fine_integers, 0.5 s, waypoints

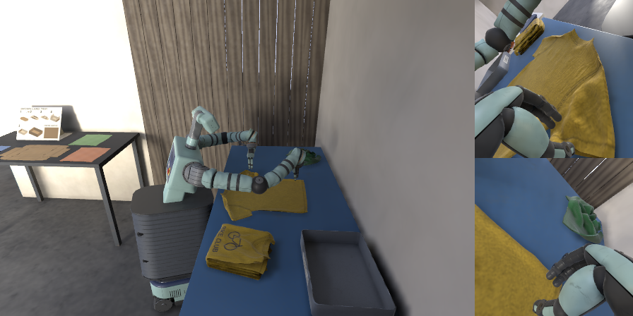R 711 -167 56, 0 -5 -100, 49 87 -4, 29, tips 12 19 104, 18 60 105, 3 60 105. L 496 56 56, -1 -3 -100, 24 97 -3, 30, tips 12 -18 104, 18 -60 105, 4 -60 106. Base. Camera 44 -1466 848, 21 88 -42, 97 -24 -2
71138,-16676,5634,7985,30206,-728,2913,1233,1851,10438,1755,6038,10502,314,6011,10492,49631,5552,5601,-3749,-31124,457,2956,1231,-1819,10421,1780,-6043,10523,353,-6027,10554,0,0,0

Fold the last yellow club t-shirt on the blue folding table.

75676,-13677,4471,7409,30042,-279,2953,1246,1848,10439,1752,6044,10500,317,6063,10458,49735,4367,4505,-5993,-30723,641,2951,1244,-1793,10424,1777,-6050,10521,356,-6006,10551,0,-13,8
